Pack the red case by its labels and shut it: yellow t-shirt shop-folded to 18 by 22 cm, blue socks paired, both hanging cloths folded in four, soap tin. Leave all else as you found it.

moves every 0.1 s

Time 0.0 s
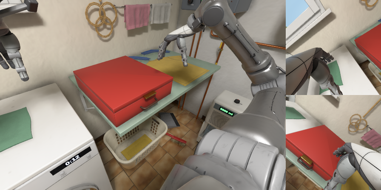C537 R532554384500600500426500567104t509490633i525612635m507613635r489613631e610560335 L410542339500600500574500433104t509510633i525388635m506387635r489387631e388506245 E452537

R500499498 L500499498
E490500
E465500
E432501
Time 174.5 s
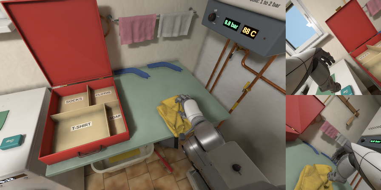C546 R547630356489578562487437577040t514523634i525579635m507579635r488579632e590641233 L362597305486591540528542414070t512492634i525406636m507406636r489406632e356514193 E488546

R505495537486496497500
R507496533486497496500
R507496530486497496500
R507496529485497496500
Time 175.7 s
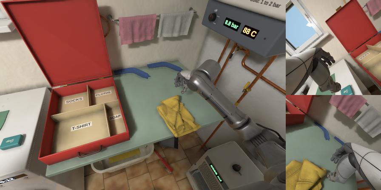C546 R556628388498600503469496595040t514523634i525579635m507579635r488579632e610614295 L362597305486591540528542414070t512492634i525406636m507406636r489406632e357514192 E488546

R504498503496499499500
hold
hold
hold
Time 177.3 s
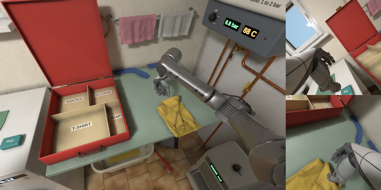C546 R532637383534588467439548563044t514521634i525581635m507581635r488581632e588601322 L362597305486591540528542414070t512492634i525406636m507406636r489406632e357514192 E488546

R497524499494493496500
R500530500497496498500
R502530499
R502524498
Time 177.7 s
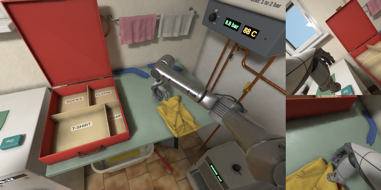C546 R531648383541584463437555555044t514521634i525581635m507581635r488581632e583602323 L362597305486591540528542414070t512492634i525406636m507406636r489406632e357514192 E488546

R504513496
R507504494
R509499493
R509499493
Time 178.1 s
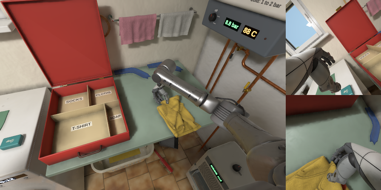C546 R533652381541584464437554555044t514521634i525581635m507581635r488581632e585604320 L362597305486591540528542414070t512492634i525406636m507406636r489406632e357514192 E488546

R509500493
R508500493
R505499495
hold
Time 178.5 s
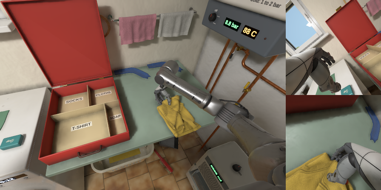C546 R536652379540584464437554555044t514521634i525581635m507581635r488581632e588605319 L362597305486591540528542414070t512492634i525406636m507406636r489406632e357514192 E488546

hold
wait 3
Rt500502500i500497500m500497500r500498500
Rt501511498i500494499m499497499r500494500
Rt502523495i499488498m499494498
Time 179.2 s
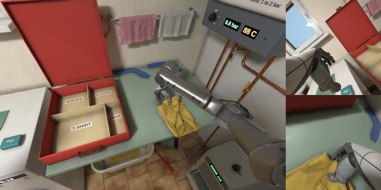C546 R536652379540584464437554555039t514524634i525578635m507579635r488579632e588605319 L362597305486591540528542414070t512492634i525406636m507406636r489406632e357514192 E488546

R502500499t502528493i499485497m500492498r500495500
Rt502524492i499486496m500491498r500497500
Rt500512496i500491498m500493499r500495500
Rt499503500i500495499m500496500r500494500
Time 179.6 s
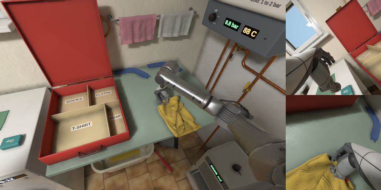C546 R536652379540584464437554555005t518547628i524567633m506570633r488573632e589605318 L362597305486591540528542414070t512492634i525406636m507406636r489406632e357514192 E488546

Rt498500501i500496500
R501500499t499503500i499495499m500497500r500496500
Rt499505499i499494499m500496500r500496500
Rt500508497i499493498m500496499
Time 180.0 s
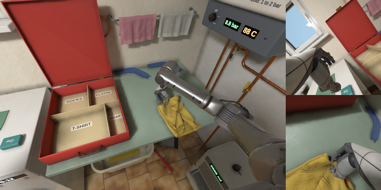C546 R536652379540584464437554555005t518545630i524565633m506567634r488567632e589605318 L362597305486591540528542414070t512492634i525406636m507406636r489406632e357514192 E488546

Rt501516493i499489496m500494498r500497500
R502500499t501517493i499488496m500494498
Rt501517493
R501500499t501517493i499487496m500494499r500499499
R501500499t501518492i499486495m499493498r500498500
Rt501518492i498485495m499492498r500497500
R502500498t501519492
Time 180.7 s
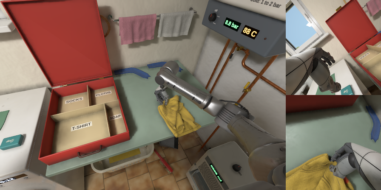C546 R536653379540584464437554555002t518547631i525565634m506565634r489563632e589605318 L362597305486591540528542414070t512492634i525406636m507406636r489406632e357514192 E488546

Rt501519491
R501500499t501520491i499484494m500492497r500498500
Rt502520491i499483494
Rt502520491
Rt502521491
Rt502521490m500491496r500499500
Rt502521490i498483493
Rt502521490
Rt502521490
Rt502521490
Rt502521490
Rt502521490
Rt502521490
Rt502521490
Rt502521490
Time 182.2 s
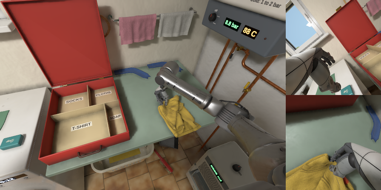C546 R536653379540584464437554555002t518547631i526564635m506564635r489559632e589606318 L362597305486591540528542414070t512492634i525406636m507406636r489406632e357514192 E488546

R502493498502500501500t502521490
R504483497503500503500t502521490
R506476495505500506500t502521490
R507475494506500507500t502521490
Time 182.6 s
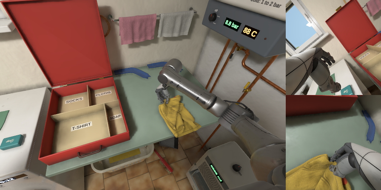C546 R537647378537587468434549558002t518547631i526565635m506564635r489559632e593605316 L362597305487591540528542414070t512492634i525406636m507406636r489406632e357514192 E488546

R509476493507500508500t502521490
R511477492507500510500t502521490
R512479491508500511500t502521490
R513482490508500510500t502521490
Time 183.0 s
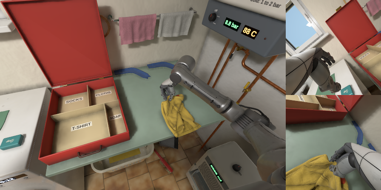C546 R540638375524595479429532562002t518547631i526565635m506564635r489559632e603606309 L362597305487591540528542414070t512492634i525406636m507406636r489406632e357514192 E488546

R512485490506500508500t502521490
R510489492505500506500t502521490
R507493495t502521490
R503497498501500501500t502521490
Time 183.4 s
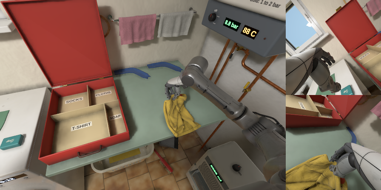C546 R544633373516598486426521564002t518547631i526565635m506564635r489559632e610607303 L362597305486591540528542414070t512492634i525406636m507406636r489406632e357514192 E488546

R501499499t502521490
Rt502521490
R501499499t502521490
Rt502521490
Rt502521490
Rt502521490
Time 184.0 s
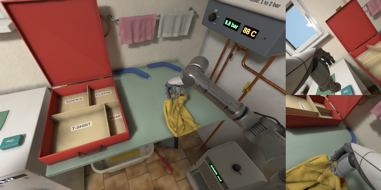C546 R544633372516598486426521564002t518547631i526565635m506564635r489559632e610607303 L362597305486591540528542414070t512492634i525406636m507406636r489406632e357514192 E488546

Rt502521490
Rt502521490
Rt502521490
Rt502521490
Rt502521490
Rt502521490
Rt502521490
R498503501498500499500t502521490
R492510506495500495500t502521490
R487515509492500491500t502521490
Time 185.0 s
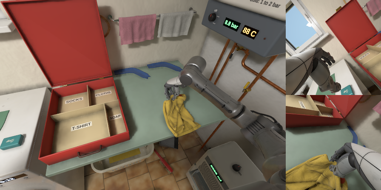C546 R542635374519597483427525564002t518547631i526565635m506564635r489559632e607607306 L362597305486591540528542414070t512492634i525406636m507406636r489406632e357514193 E488546

R486517510491500490500t502521490
R488518509492500490500t502521490
R489519507493500490500t502521490
R491519506494500491500t502521490
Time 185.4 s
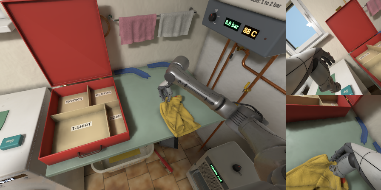C546 R538643377533590470433544559002t518547631i526564635m506564635r489559632e596605315 L362597305486591540528542414070t512492634i525406636m507406636r489406632e357514192 E488546

R493518505495500494500t502521490
R495516504496500496500t502521490
R497513503498500497500t502521490
R499509501499500498500t501519492i497485495m500492497r500501500
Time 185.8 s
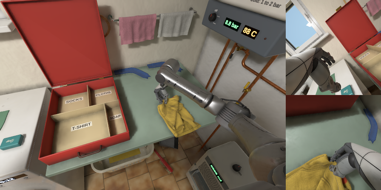C546 R535650379540585464436553556002t518547632i526564635m506564635r489559632e589604319 L362597305486591540528542414070t512492634i525406636m507406636r489406632e357514192 E488546

R500503500t499504498i498495498m500500499r500507500
Rt497486502i499507500m500509500r500512500
Rt496479502i499512500m500513500r500516500
R501500499t496477502i500514500m500512500
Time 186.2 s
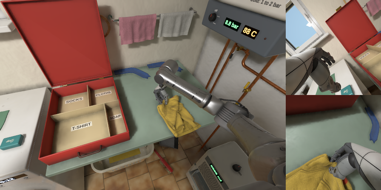C546 R535651379540584464437554556018t516536633i525570635m506571635r489570632e588605319 L362597305486591540528542414070t512492634i525406636m507406636r489406632e357514192 E488546

Rt498487501i500508501m500506501
Rt499496500i500502500
hold
Rt500501500i500499500m500499500
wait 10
